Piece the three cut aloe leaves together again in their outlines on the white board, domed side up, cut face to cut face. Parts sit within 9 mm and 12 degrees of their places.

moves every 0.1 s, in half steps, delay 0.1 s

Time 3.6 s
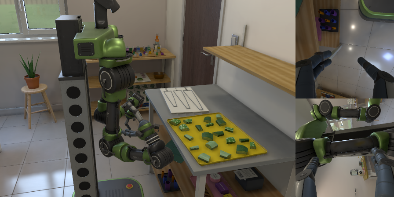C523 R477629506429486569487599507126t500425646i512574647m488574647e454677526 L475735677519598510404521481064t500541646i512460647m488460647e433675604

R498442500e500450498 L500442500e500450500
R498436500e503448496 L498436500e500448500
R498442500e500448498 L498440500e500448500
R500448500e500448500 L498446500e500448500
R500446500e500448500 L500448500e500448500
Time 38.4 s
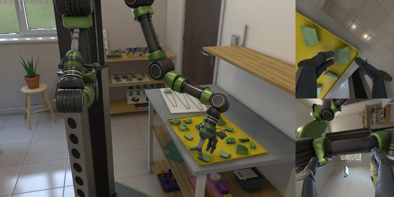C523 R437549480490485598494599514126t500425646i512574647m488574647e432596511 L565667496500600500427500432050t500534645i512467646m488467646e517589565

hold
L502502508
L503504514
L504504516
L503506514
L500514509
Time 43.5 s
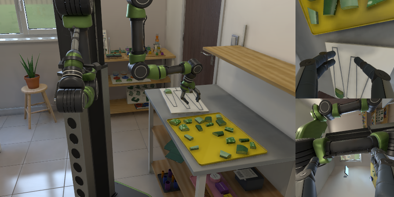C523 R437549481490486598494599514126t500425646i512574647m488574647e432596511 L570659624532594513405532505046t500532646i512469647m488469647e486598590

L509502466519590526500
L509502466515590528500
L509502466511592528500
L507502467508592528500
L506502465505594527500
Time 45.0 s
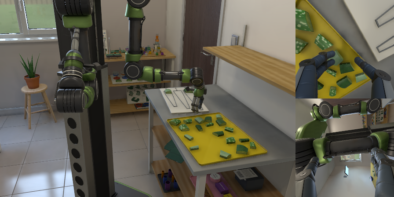C523 R437549481490485598494599514126t500425646i512574647m488574647e432596511 L575662600499600500560500580047t500533646i512468647m488468647e479597591

L503522476499566498500
L501520481499552498500
L502514487499538498500
L501510493499524498500
L499506498500514500500
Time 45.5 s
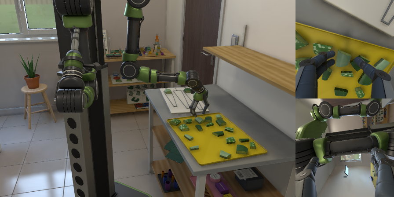C523 R437549481490485598494599514126t500425646i512574647m488574647e432596511 L576666594500600500591500542047t500533646i512468647m488468647e475597591

hold
L498500501
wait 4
L497500499
hold
hold
hold
L498514501500496500500
L498528501500494500500
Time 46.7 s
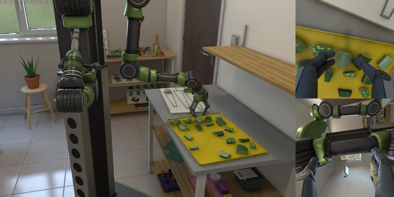C523 R437549481490485598494599514126t500425646i512574647m488574647e432596511 L576667594500600500593500536047t500533646i512468647m488468647e475597591

L500534500
L501530502499498498500
L500522500
L500514500
L502506495
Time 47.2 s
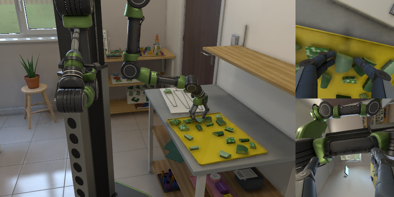C523 R437549481490485598494599514126t500425646i512574647m488574647e432596511 L576673594500600500592500539047t500533646i512468647m488468647e476597591

L502502490
L502500487
L503498485
L504498486
L502498490
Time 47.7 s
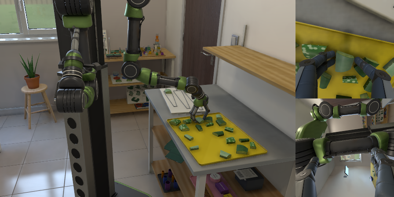C523 R437549481490485598494599514126t500425646i512574647m488574647e432596511 L577674592500600500592500539047t500533646i512468647m488469647e477597592

L500500496
hold
hold
hold
L500500500t500495500i500505500m500505500
L500502500
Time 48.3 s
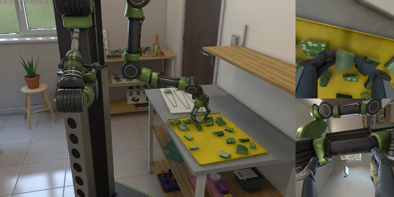C523 R437549481490485598494599514126t500425646i512574647m488574647e432596511 L577674590500600500592500539047t500533646i512468647m488469647e478597592

Lt500495500i500505500m500505500
Li500505500m500506500
Lt500498499i500502499m500502499
L498500501t500494498i500503499m500504499
L498484501t500493498i500503499
L497464504500496500500i500504499m500504499
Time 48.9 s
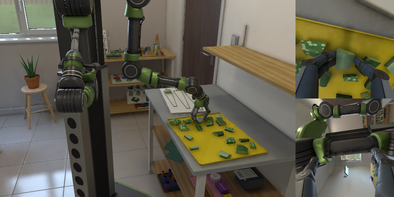C523 R437549481490485598494599514126t500425646i512574647m488574647e432596511 L577674590500600500592500539038t500528645i512473646m488473647e478597592

L496444514500480500500t500495499
L491436525500458500500
L484446538500434500500
L481464549500416500500
L479482554501406502500
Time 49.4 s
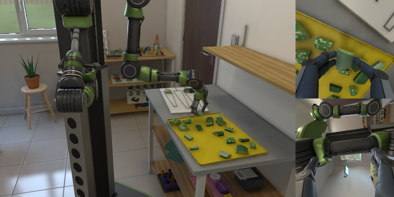C523 R437549481490485598494599514126t500425646i512574647m488574647e432596511 L575663595500600499578500563036t500527645i512474646m488473646e476597592

L481492558501402502500
L481496558500400500500
L482498559502400499500
L484498560501400497500
L490498562500400496500
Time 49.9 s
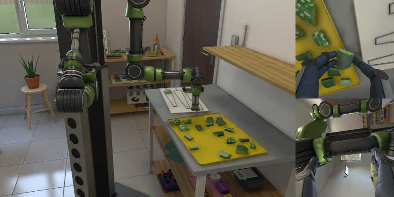C523 R437549481490485598494599514126t500425646i512574647m488574647e432596511 L571662608501600499514500599035t500526645i512474646m488473646e481597591

L494496566498400492500
L501496570499402489500
L504494575498402488500
L507494578497404486500
L508492579495404482500
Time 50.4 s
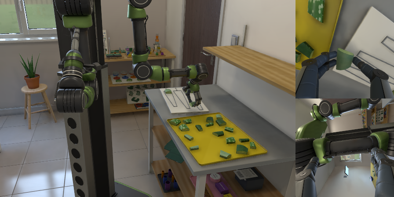C523 R437549481490485598494599514126t500425646i512574647m488574647e432596511 L571661623509600501442505581035t500526645i512474646m488474646e491598591

L506492580496404480500
L503492582496402480500i500504499m500504499
L498492582494402480500
L500492581493404479500
L503492582494406476500
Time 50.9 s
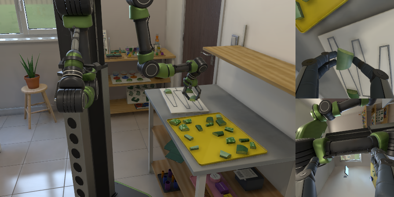C523 R437549481490486598494599514126t500425646i512574647m488574647e432596511 L573660641521597508404519520034t500526645i512475646m488474646e499597596

L500492581494404476500
L494494578492404477500
L484496572490404481500
L477498564486404482500
L468500555484404486500
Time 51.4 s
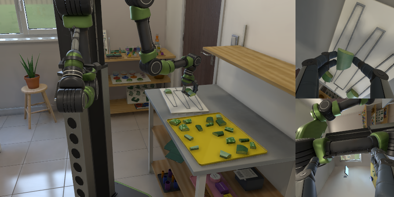C523 R437549481490486598494599514126t500425646i512574647m488574647e432596511 L572659658527594521420534450034t500526645i512475646m488474646e503596602

L461500550481402490500
L453500543477404494500
L447502537474404498500
L445502533474404498500
L448504534476404497500
